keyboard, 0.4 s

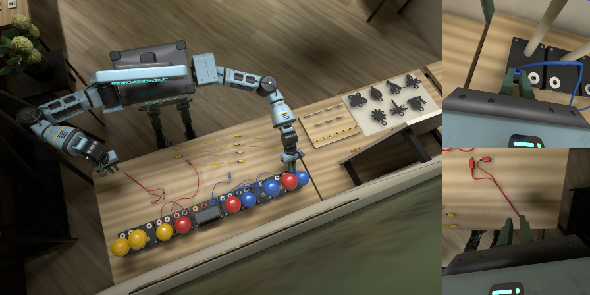R -480 1205 321, 10 98 -16, -85 1 -52, 16. L 476 1349 371, 25 72 -65, -93 0 -36, 13. Base. Camera 2208, 4 94 35, 100 -5 0

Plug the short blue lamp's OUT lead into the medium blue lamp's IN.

L> f16 w1 i1 x13
